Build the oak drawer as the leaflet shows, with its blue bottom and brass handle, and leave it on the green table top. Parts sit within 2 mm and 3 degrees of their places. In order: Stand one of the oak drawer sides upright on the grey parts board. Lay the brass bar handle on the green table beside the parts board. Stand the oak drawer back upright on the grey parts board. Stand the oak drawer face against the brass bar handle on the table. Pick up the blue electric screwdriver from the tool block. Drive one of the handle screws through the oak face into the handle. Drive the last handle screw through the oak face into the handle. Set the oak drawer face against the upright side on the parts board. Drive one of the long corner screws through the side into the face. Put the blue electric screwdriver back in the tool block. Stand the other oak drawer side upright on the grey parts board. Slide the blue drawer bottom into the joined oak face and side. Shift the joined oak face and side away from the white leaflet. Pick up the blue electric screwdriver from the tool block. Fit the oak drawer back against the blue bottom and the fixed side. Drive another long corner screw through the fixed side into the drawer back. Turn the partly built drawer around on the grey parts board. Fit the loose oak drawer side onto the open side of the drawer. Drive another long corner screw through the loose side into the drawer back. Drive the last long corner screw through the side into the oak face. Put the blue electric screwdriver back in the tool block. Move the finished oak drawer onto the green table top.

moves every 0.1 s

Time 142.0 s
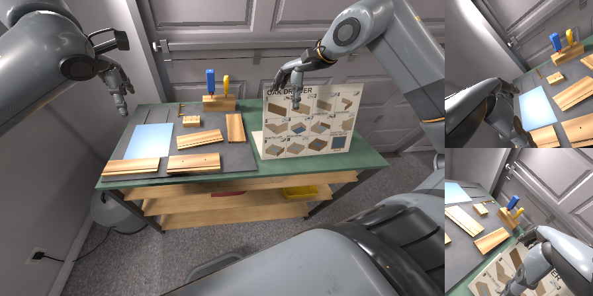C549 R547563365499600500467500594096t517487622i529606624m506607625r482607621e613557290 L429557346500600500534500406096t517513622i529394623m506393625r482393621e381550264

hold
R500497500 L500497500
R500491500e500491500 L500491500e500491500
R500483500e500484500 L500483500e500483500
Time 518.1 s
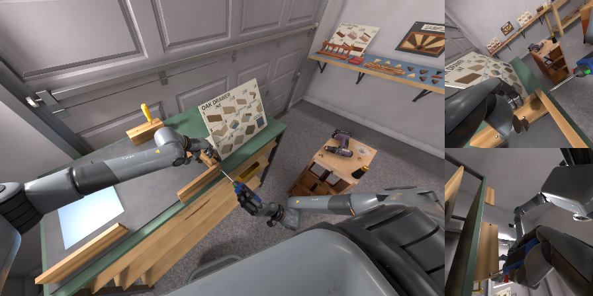C548 R519648321436491576442441444036t516520623i526571625m506575625r486568621e605589286 L475636358508600504428509431030t517476623i526431624m506429624r485430621e394572277

Rm499482493r498500500
Rm499482493r498499500
Rm499482494r498499500
R499501504498500499500t507544483m499482494r498499500 L495528495m500492506
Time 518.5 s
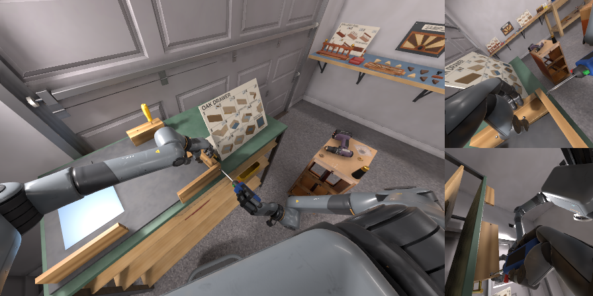C548 R518648321436491576442441444036t516520623i526571625m506575625r486568621e605589286 L476636358508600504428509431029t517476623i526431624m506429624r485430621e394572277

R498501504m499482494r498499500 L496529494
R497501505m499482493r498499500
Rm499482493r498500500
R497501506m499482493r498500500
Rm499482494r498500500 Li500499501
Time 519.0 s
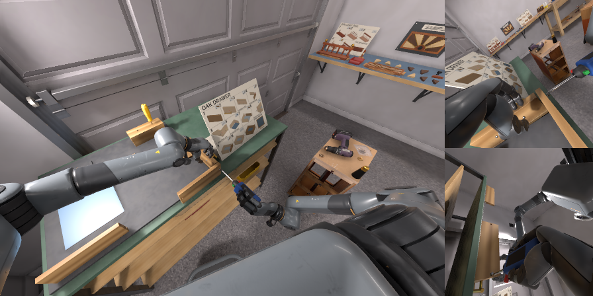C548 R518648322436492576442441445036t517520623i526571625m506575624r486568621e605589286 L476636357508600504428509431030t517476623i526431624m506429624r485430621e394572277

R497501506m499482494r498499500 Lm500493506
Rm499482494r498499500
R496501507m499482494r498499500 Li500499500
Rm499482494r498500500
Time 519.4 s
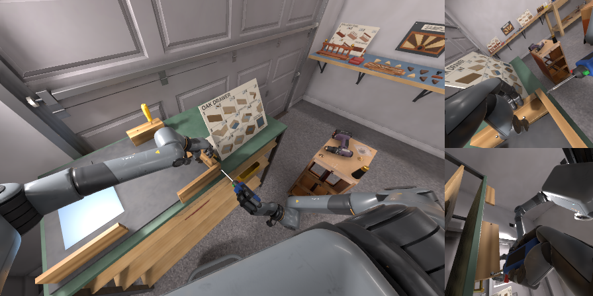C548 R518648322436492576442441445036t516520623i526571625m506575624r486568621e605589286 L475636358508600504428509431029t517476623i526431625m506429625r485430621e394572277

R495500507m499482494r498500500
R497501505m499482494r498499500 Li500498500
R498501504m499482494r498499500
R498502505m499482494r498499500
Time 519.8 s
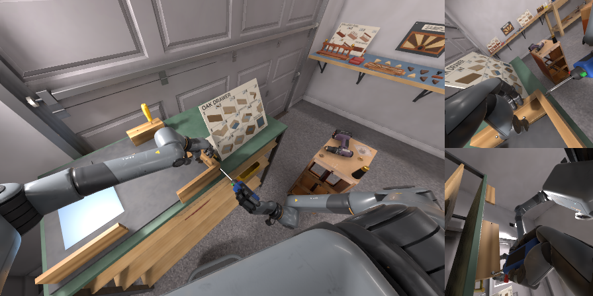C548 R517648323436492576442441445036t517520623i526571625m506575625r486568621e605589287 L476636357508600504428509431030t517476623i526429625m506430625r485430621e394572277

R497501506m499482494r498500500 Li500501500
R497501506m499482494r498500500
Rm499482494r498500500
Rm499482494r498499500
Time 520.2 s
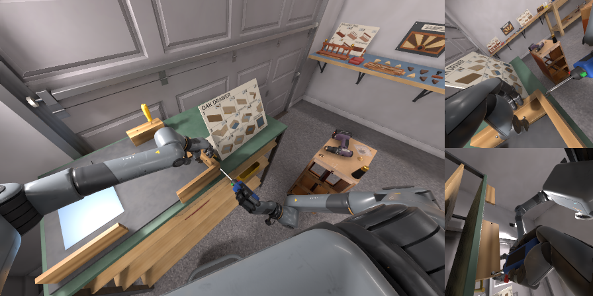C548 R517648323436492576442441445036t516520623i526571625m506575625r486568621e604590287 L475636357508600504428509431030t517476623i526429625m506430625r485430621e394572277

Rm499482494r498499500
Rm499482494r498499500
R496501506m499482494r498499500
Rm499482494r498500500 Li500501500
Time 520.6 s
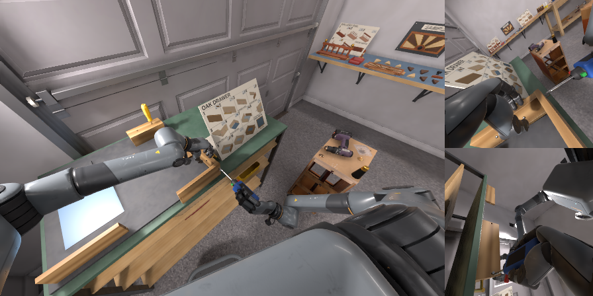C548 R517648323436492576442441445036t516520623i526571625m506575625r486568621e604590287 L475636358508600504428509431030t517476623i526430625m506430625r485430621e394572277

R496501507m499482494r498500500
Rm499482494r498499500
Rm499482494r498499500
R495500508m499482494r498499500 Lm500492505
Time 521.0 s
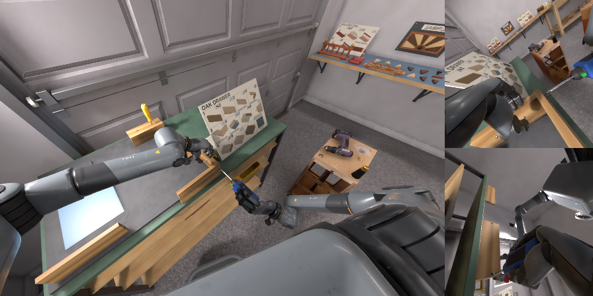C548 R517648323436492576442441445036t516520623i526571625m506575625r486568621e604590287 L475636358508600504428509431030t517476623i526430625m506430625r485430621e394572277

Rm499482494r498499500
R496500508m499482494r498499500
Rm499482494r498499500 Li500502499
Rm499482494r498499500
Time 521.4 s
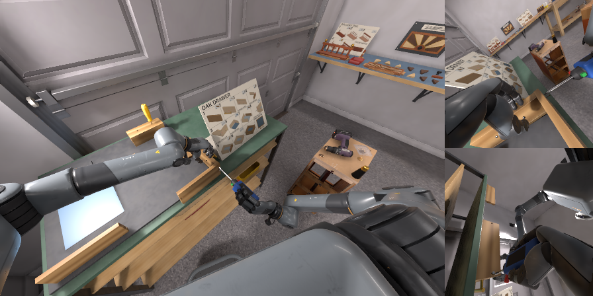C548 R517648323436492576442441445036t516520623i526571625m506575625r486568621e604590287 L475636358508600504428509431030t517476623i526429625m506430624r485430621e394572277

Rm499482494r498499500 L497529494
Rm499482494r498499500 Li500501500
Rm499482494r498500500
Rm499482494r498500500
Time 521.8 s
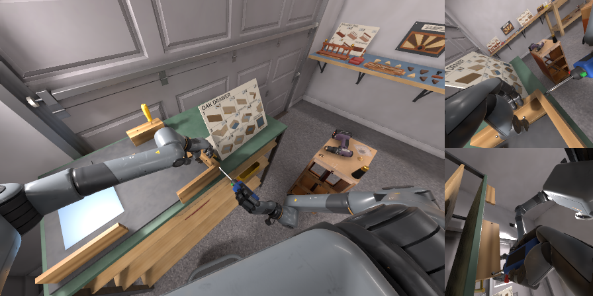C548 R517648323436492576442441445036t516520623i526571625m506575625r486568621e604590287 L475636357508600504428509431029t517476623i526431624m506429624r485430621e394572277

R495501508t508544483m499482494r498499500 Li500500501
Rm499482494r498499500
R495500509m499482494r498499500 Li500499501
Rt508544482m499482494r498499500 Lm500493506
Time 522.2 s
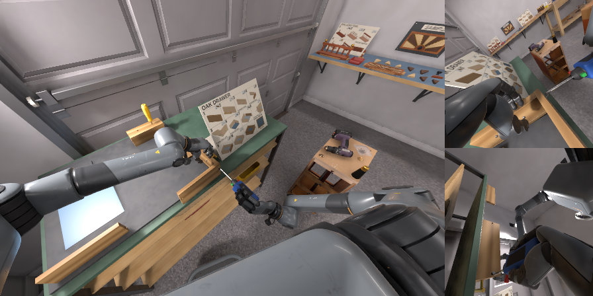C548 R517648323436492576442441445036t516520623i526571625m506575625r486568621e604590287 L475636358508600504429509431029t517476623i526431625m506429624r485430621e394572277

Rm499482494r498499500
R494500509499499500500m499482494r498500500
Rm499482494r498500500 Li500498500
Rm499482494r498500500
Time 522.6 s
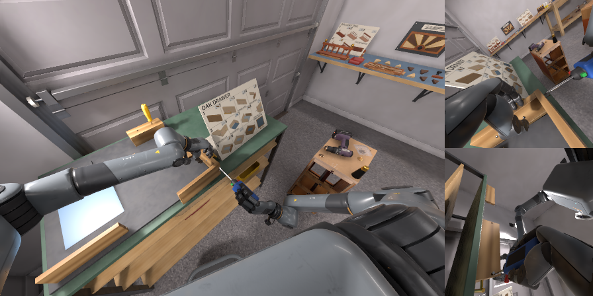C548 R517648323436492576442440444036t516520623i526571625m506575625r486568621e604590287 L475636358508600504429509431029t517476623i526431625m506429625r485430621e394572277

Rm499482494r498499500
Rm499482494r498499500 Li500498500
Rm499482494r498499500
Rm499482494r498500500
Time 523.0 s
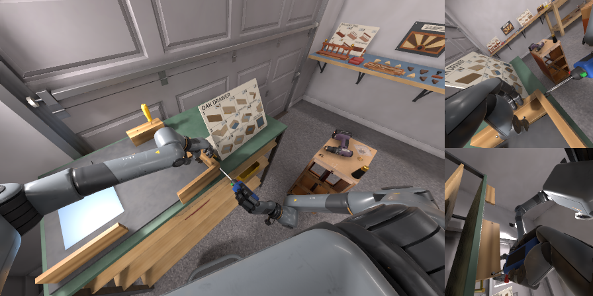C548 R517648323436492576442440445036t516520623i526571625m506575625r486568621e604590287 L475636358508600504428509431030t517476623i526429625m506430625r485430621e394572277

Rm499482494r498500500
Rm499482494r498500500 Li500501500
Rm499482494r498499500
Rm499482494r498499500
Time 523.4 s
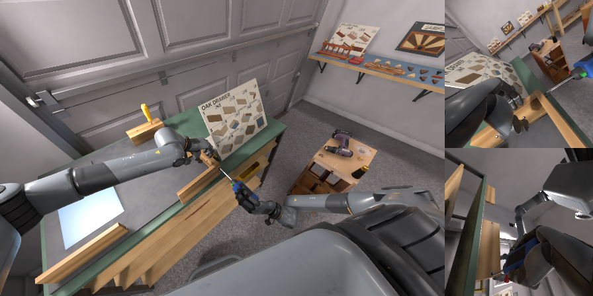C548 R517648323436492576442440445036t516520623i526571625m506575625r486568621e604590287 L475636358508600504428509431030t517476623i526429625m506430625r485430621e394572277

Rm499482494r498499500
Rm499482494r498500500
Rt509544482m499482494r498500500
Rm499482494r498500500 Li500501500m500492505
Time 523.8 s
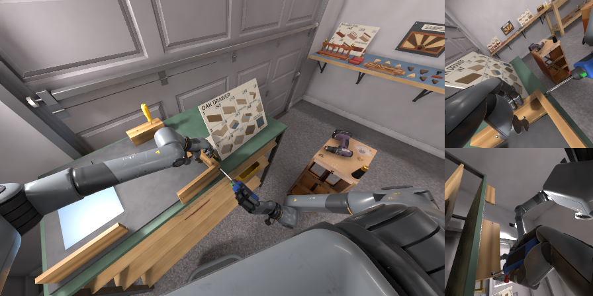C548 R517648323436492576442440445036t517520623i526571625m506575624r486568621e604590287 L475636358508600504428509431030t517476623i526430625m506430625r485430621e394572277

Rm499482494r498499500
Rt508544482m499482494r498499500
Rm499482494r498499500
Rm499482494r498500500
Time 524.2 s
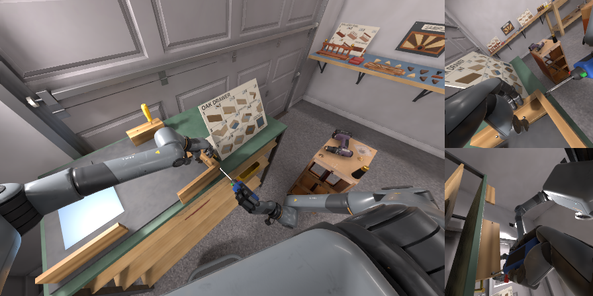C548 R517648323436491576442440445036t517520623i526571625m506575624r486568621e604590287 L475636358508600504429509431030t517476623i526429625m506430624r485430621e394572277

Rm499482494r498500500 Li500502500
Rm499482494r498500500
R494500510m499482494r498500500
Rm499482494r498500500
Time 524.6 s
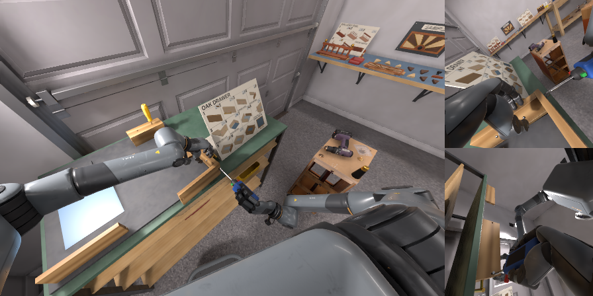C548 R517648323436492576442440445036t517520623i526571625m506575624r486568621e604590287 L475636358508600504429509430030t517476623i526429625m506430624r485430621e394572277

Rm499482494r498500500
R493500510m499482494r498499500
Rm499482494r498499500 Li500502499
Rm499482494r498500500
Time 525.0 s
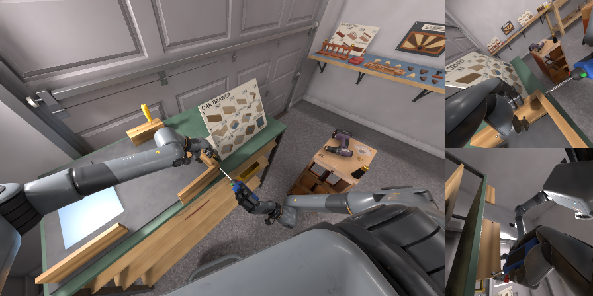C548 R517648323436492576442440445036t517520623i526571625m506575624r486568621e604590287 L475636358508600504429509430030t517476623i526430624m506430624r485430621e394572277

Rm499482494r498500500
Rm499482494r498500500 Li500501500
Rm499482494r498500500
Rm499482494r498500500
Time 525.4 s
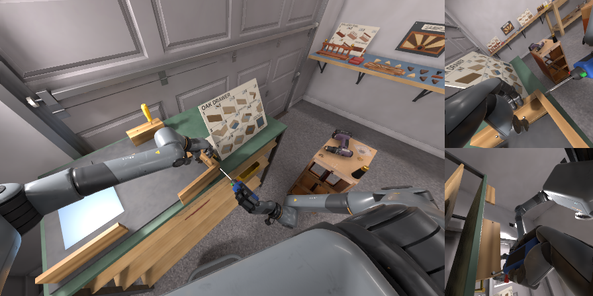C548 R517648323436492576442440445036t517520623i526571625m506575624r486568621e604590287 L475636358508600504429509431029t517476623i526431624m506429624r485430621e394573277

Rm499482494r498500500
Rm499482494r498499500 Li500500501m500493506
Rm499482494r498499500
Rm499482494r498500500 Li500499501
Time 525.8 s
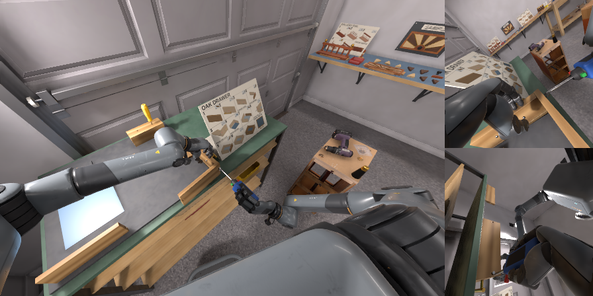C548 R517648323436492576442440445036t517520623i526571625m506575624r486568621e604590287 L475636358508600504429509431029t517476623i525432625m506430625r485430621e394572277

Rm499482494r498500501
Rm499482494r498500501
Rm499482494r498499500 Li500498500
Rm499482494r498499500
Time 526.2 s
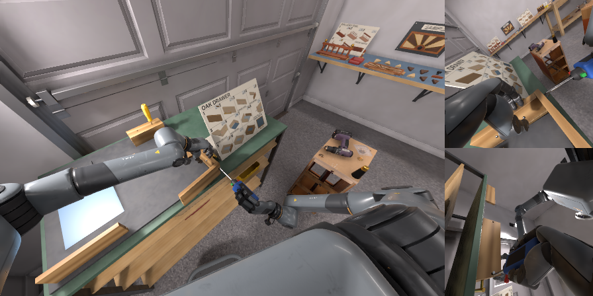C548 R517648323436492576442440445036t517520623i526571625m506575624r486568622e604590287 L475636358508600504429509431029t517476623i525432625m506430625r485430621e394572277

Rm499482494r498500500 Li500497500
Rm499482494r498500500
Rm499482494r498500500
Rm499482494r498500500
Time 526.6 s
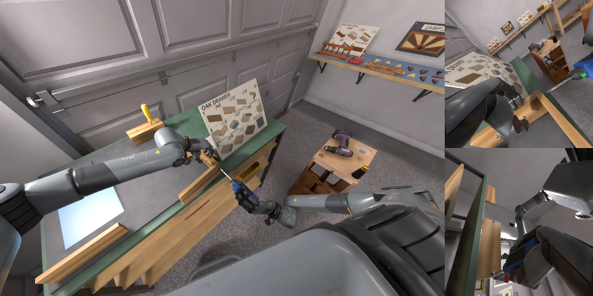C548 R517648323436492576442440445036t517520623i526571625m506575624r486568621e604590287 L475636358508600504429509431030t517476623i526429625m506430625r485430621e394572277

Rm499482494r498500500
Rm499482494r498499500
Rm499482494r498499500
R493500511m499482494r498499500
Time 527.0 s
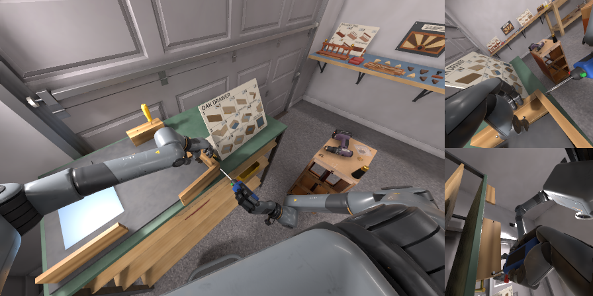C548 R517649323436492576442440445036t517520623i526571625m506575624r486568621e604590287 L475636358508600504429509431030t517476623i526429625m506430625r485430621e394572277

Rm499482494r498500500 Li500501500
R492499511t505545480m500483495r500498500
hold
hold
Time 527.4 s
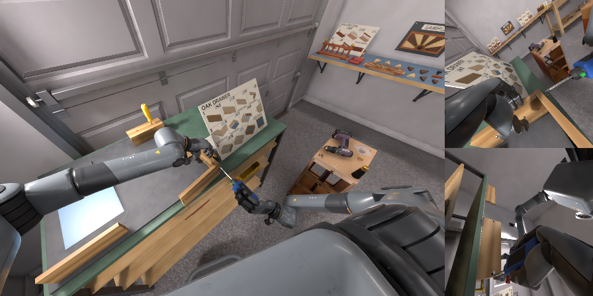C548 R516648324436492576442440445036t513520623i526570625m506575625r486568622e604590287 L475636358508600504429509431030t517476623i526429625m506430625r485430621e394572277

R493500511 Lm500492505
R493500509
R496501505
R498501504499499500500
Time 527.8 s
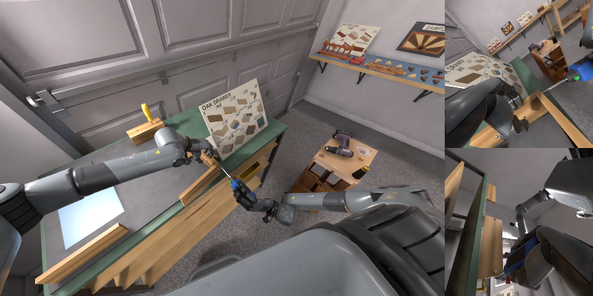C548 R515648326436492577442440445036t514520623i526570625m506576625r486568622e603591288 L476636357508600504428509431030t517476623i526429625m506430624r485430621e394572277

hold
hold
R502501499t509545481r500498499 Li500501500e505502504
R505501496
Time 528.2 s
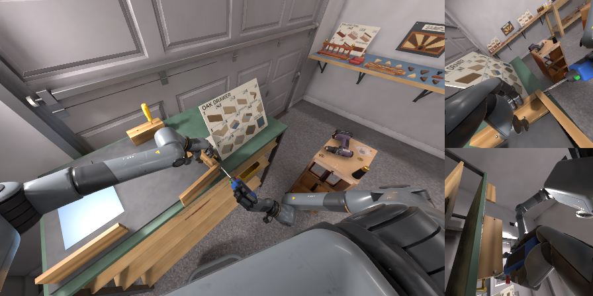C548 R516648325436492577442440445036t514520623i526570625m506575625r486568622e604590287 L476636357508600504428509431030t517476623i526429625m506430624r485430621e394572277

hold
hold
hold
R501501500 Li500502500
R505500496
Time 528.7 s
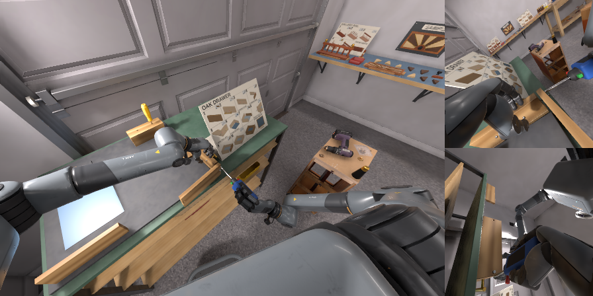C548 R517648324436492577442440445036t515520623i526570625m506575625r486568621e604590287 L476636357508600504428509431030t517476623i526430625m506430624r485430621e394571277

R508500492
R509501490 Lm500491506
R507502492
R504502496
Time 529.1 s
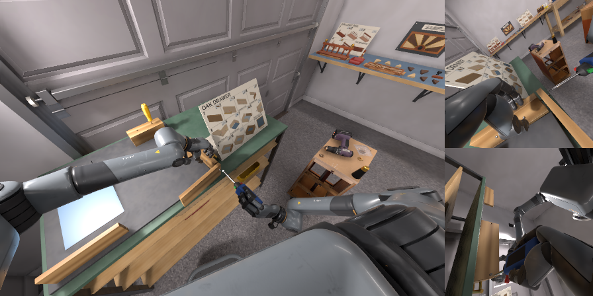C548 R520648319436492576442440445036t515520623i526570625m506575625r486568621e606588285 L476636357508600504428509431030t517476623i526430625m506430624r485430621e394571277

R501501500
R500501502
hold
hold
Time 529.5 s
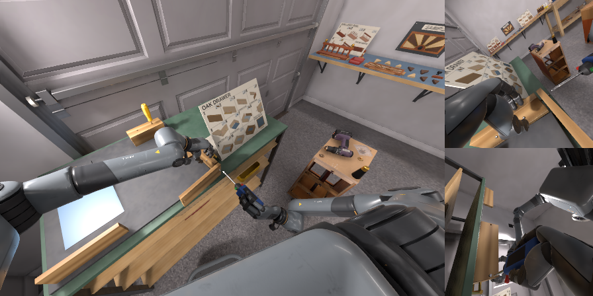C548 R521648318435492576442440445036t515520623i526570625m506575625r486568621e606588285 L476636357508600504428509431030t517476623i526430625m506430624r485430621e394571277

hold
hold
R499502505
R499502506 Li500503499
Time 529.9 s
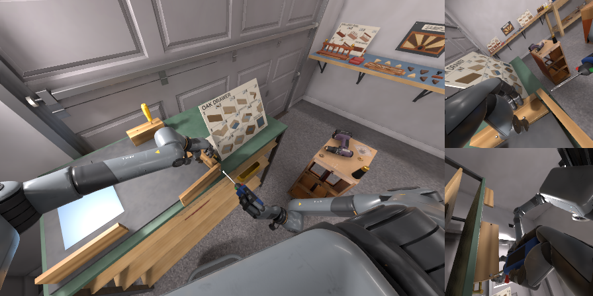C548 R521648318435492576442440445036t515520623i526570625m506575625r486568621e606588285 L476636357508600504428509431030t517476623i526430625m506430624r485430621e394571277

R499502506
hold
Li500499500m500491506
hold
Li500498501m500491506
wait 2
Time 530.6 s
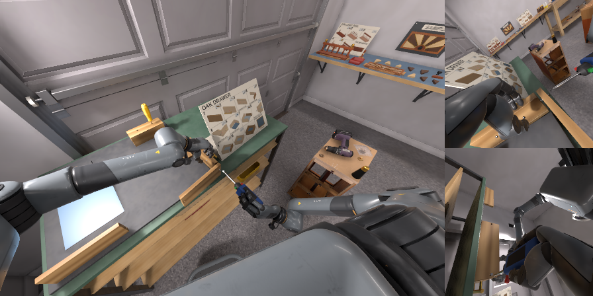C548 R521649319435492576442440445036t515520623i526570625m506575625r486568621e606588285 L476636357508600504428509431030t517476623i526431624m506429624r485430621e394571277

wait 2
R498501502 Li500499500
R496501502
R495502502 Lm500492506
R496502502
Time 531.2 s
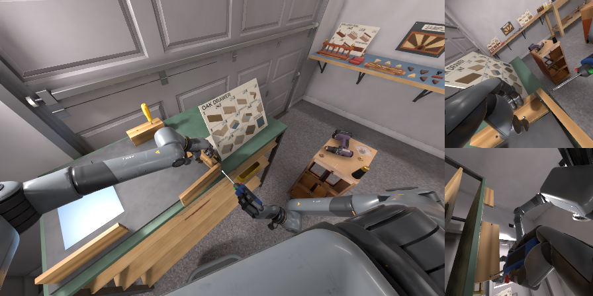C548 R519649319435492576442440445036t515520623i526570625m506575625r486568621e606589285 L476636357508600504428509431030t517476623i526430625m506429624r485430621e394571277

hold
hold
R499501503
hold
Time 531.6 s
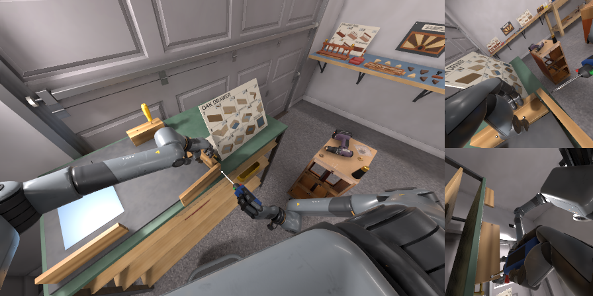C548 R519649318435492576442440445036t515520623i526570625m506575625r486568621e605589285 L476636357508600504428509431030t517476623i526430625m506429624r485430621e394571277

hold
hold
Lm500493506
Li500498501
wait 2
R499501504 Li500498500
R498501505
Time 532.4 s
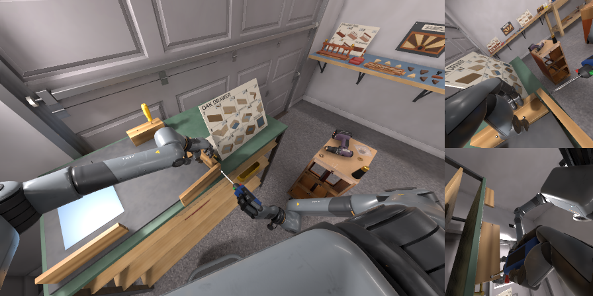C548 R519649319435492576442440445036t515520623i526570625m506575625r486568621e605589285 L476636357508600504428509431030t517476623i526430625m506429625r485430621e394571277

R497501506
R497501506
R497501506
R497501506
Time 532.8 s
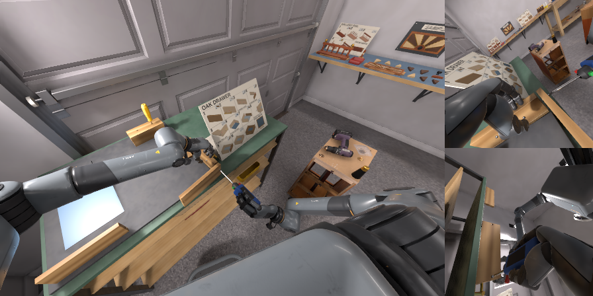C548 R518649319435492576442440445036t515520623i526570625m506575625r486567621e605590286 L476636357508600504428509431030t517476623i526429625m506430625r485430621e394571277

R499501503 L499502503500500500500
hold
L500505504498500500500i500501500m500494503
Lm500498500
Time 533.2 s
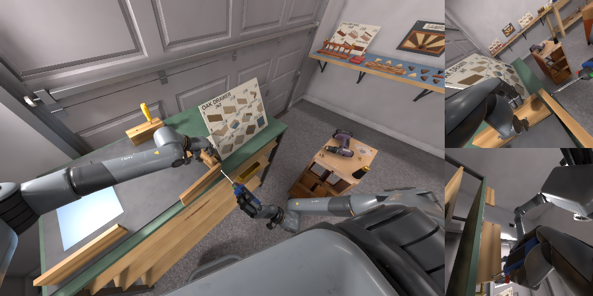C549 R518649319436492576442440445036t515520623i526570625m506575625r486567621e605589284 L476635357509599506428511431032t517476623i526429625m506425629r485430621e394571275

Lm500499500
Lm500500499
R499500501 Lm500502498
R499500502 Lm500503498
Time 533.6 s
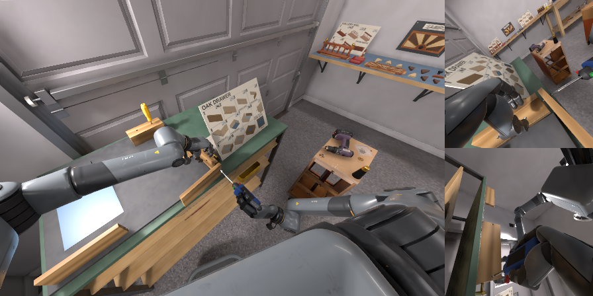C549 R518649319436493576442440445036t515520623i526570625m506575625r486567621e605589284 L476635357509600505428510431032t517476623i526430625m506426627r485430621e394571276

R498500503 Lm500503498
Lm500503498
hold
Lm500502499
R498499503
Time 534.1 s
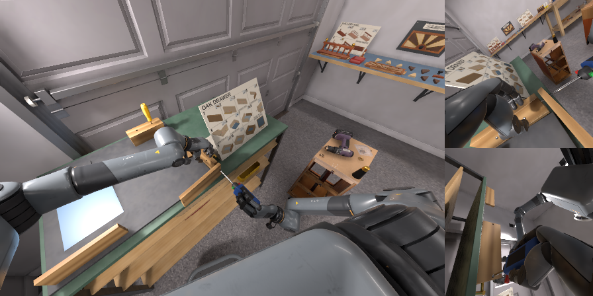C549 R518649319435493576442440445036t515520623i526570625m506575625r486567621e605589285 L476636357508600505428509431030t517476623i526430625m506429624r485430621e394571276

Lm500502500
Li500501500m500500501
R498500502
hold
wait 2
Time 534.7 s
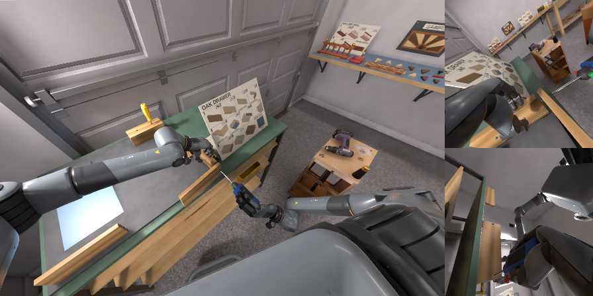C549 R517649319435493576442440445036t515520623i526570625m506575625r486567621e605590285 L476636357508600505429509431029t517476623i526430625m506431624r485430621e394571276

R498500503
Lm500498501
hold
R498499503
Li500501499
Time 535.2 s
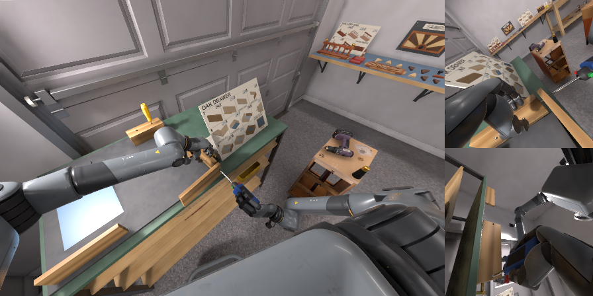C549 R517649320435492576442440445036t515520623i526570625m506575625r486567621e605590285 L476636357508600505429509431029t517476623i526430625m506430624r485430621e394571276

hold
R498500503
Li500499501
hold
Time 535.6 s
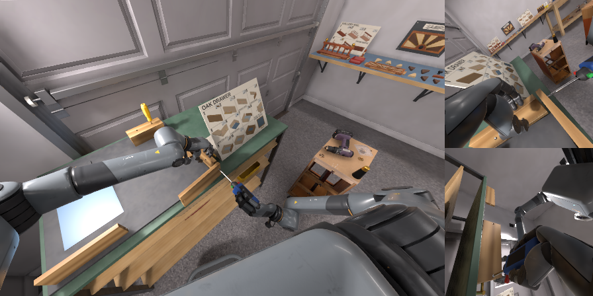C549 R517649320435492576442440445036t515520623i526570625m506575625r486567621e604590285 L476636357508600505429509431029t517476623i526431624m506430624r485430621e394571276

R498499502
hold
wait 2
R500500501
R500500500
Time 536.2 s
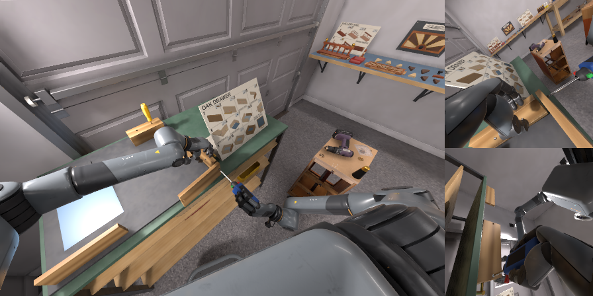C549 R517649320435492576442440445036t515520623i526570625m506575625r486567621e605590285 L476636357508600505428509431030t517476623i526430625m506430625r485430621e394571276

R500500500 Li500500499
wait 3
Rm500482493r500499500 Li500500501
R500499500
R500499498
R501499497
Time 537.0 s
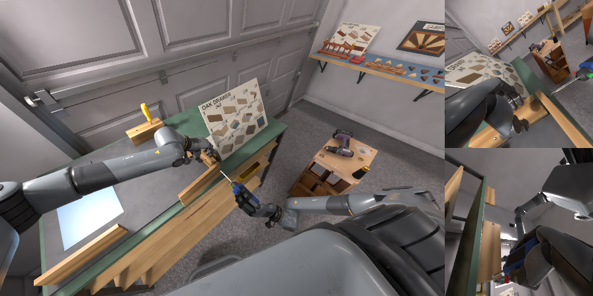C549 R517649320435493576442440445036t516520623i526570625m506575624r486567621e605590285 L476636357508600505428509431029t517476623i526430625m506430624r485430621e394571276

hold
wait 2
L500505499
L500506499
L500507498i500500499
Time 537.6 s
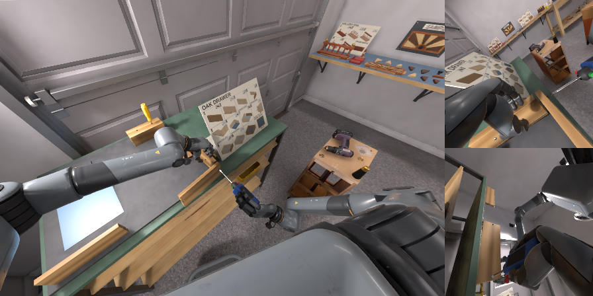C549 R517649319435492576442440445036t516520623i526570625m506575624r486567621e605590285 L476636357509600505428510431029t517476623i526430625m506430624r485430621e394572276

L500508497m500498501
R500499500 L501508496
L502507496i500499500
R501500499 L503507495
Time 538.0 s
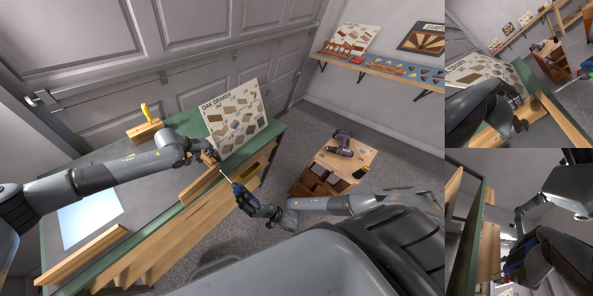C549 R517649319435493576442440445036t516520623i526570625m506575624r486567621e605589285 L476636357509599506429510431029t517476623i526430624m506430624r485430621e394572275

R502500498 L503507494
R503500498 L503507494m500498502
R502499498 L503507494i500500501
R502499498 L504507494
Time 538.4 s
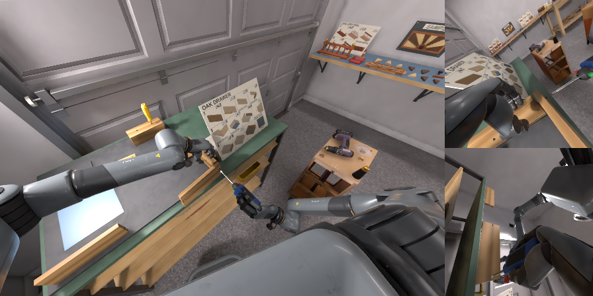C549 R518649318435493576442440445036t516520623i526570625m506575624r486567621e605589284 L477636356508599506429510431030t517476623i526430624m506430624r485430621e394573275

Rt506545481m500482494
R501500499 L503508496m500498502
hold
hold
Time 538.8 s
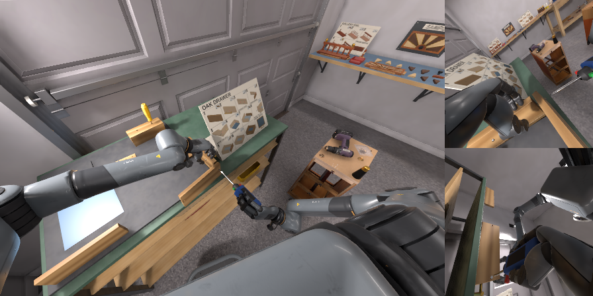C549 R519649318435492576442440445036t515520623i526570625m506575625r486568622e606589284 L478636355509599506429510431029t517476623i526430625m506431624r485430621e394573275

Lm500497502
L501508497
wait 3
Lm500496502
hold
L500510497
L499513496
L498516496
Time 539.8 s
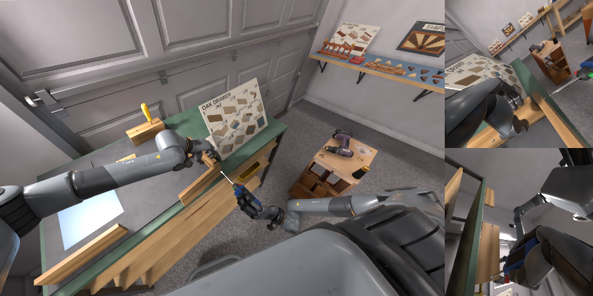C549 R519649318435492576442440445036t515520623i526570625m506575625r486568622e606589284 L478636355509599506429511431030t517476623i526430625m506430624r485430621e394573275

L497519496
L497522496
L496524495
L496525495i500501500m500497503
